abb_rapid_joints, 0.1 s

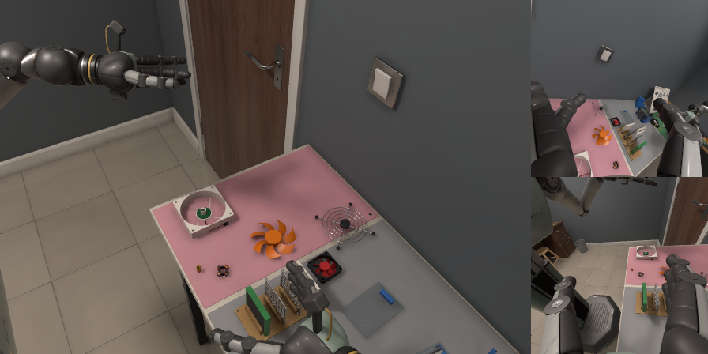R joints 44 64 -35 111 -67 47 137, 435 -151 278, -18 92 -33, 98 17 -7, 126, tips 0 -75 145, 23 74 147, 0 74 147, -23 74 147. L joints -19 52 44 138 -44 3 -166, 507 296 395, 82 -56 -7, -49 -77 42, 100, tips 0 61 146, 23 -103 129, 0 -57 147, -23 -103 129. Torso joints 766. Camera 285 -385 846, 37 58 -72, 85 -52 2
T_ROB_R: MoveAbsJ [44.4,64.2,-35.3,110.6,-66.5,47.5,137.0], vmax, fine, tool0;
T_ROB_R: g_MoveTo 126.1;
T_ROB_R: Set_thumb [0.0,-75.3,145.1];
T_ROB_R: Set_index [23.0,73.6,146.7];
T_ROB_R: Set_middle [0.0,73.6,146.7];
T_ROB_R: Set_ring [-23.0,73.6,146.8];
T_ROB_L: MoveAbsJ [-18.5,52.3,44.4,137.6,-44.4,3.3,-165.6], vmax, fine, tool0;
T_ROB_L: g_MoveTo 100.3;
T_ROB_L: Set_thumb [0.0,60.7,145.6];
T_ROB_L: Set_index [23.0,-102.7,129.2];
T_ROB_L: Set_middle [0.0,-57.3,146.9];
T_ROB_L: Set_ring [-23.0,-102.7,129.2];
Set_torso [766.2];

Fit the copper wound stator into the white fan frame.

T_ROB_L: MoveAbsJ [-14.0,49.7,32.5,136.0,-38.1,5.1,-162.1], vmax, fine, tool0;
T_ROB_L: g_MoveTo 85.6;
T_ROB_L: Set_thumb [0.0,54.7,145.6];
T_ROB_L: Set_index [23.0,-102.1,128.7];
T_ROB_L: Set_middle [0.0,-46.3,146.9];
T_ROB_L: Set_ring [-23.0,-102.1,128.7];
